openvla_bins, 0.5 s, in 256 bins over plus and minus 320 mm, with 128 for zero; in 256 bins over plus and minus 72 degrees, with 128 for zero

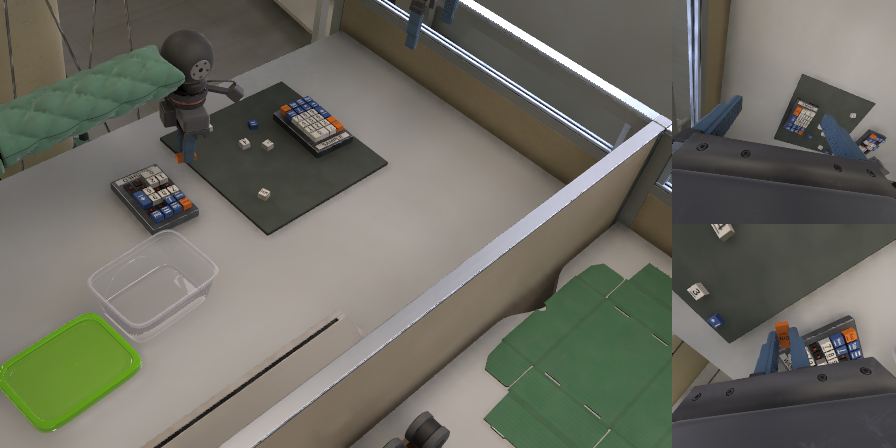R -274 -133 1510, -14 69 71, 42 69 -58, 16. L 169 -353 1490, -13 68 72, -61 51 -60, 110. Camera 1088, 13 -69 -72

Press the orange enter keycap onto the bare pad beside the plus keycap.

110 137 116 141 63 60 26 128 128 128 128 128 128 255
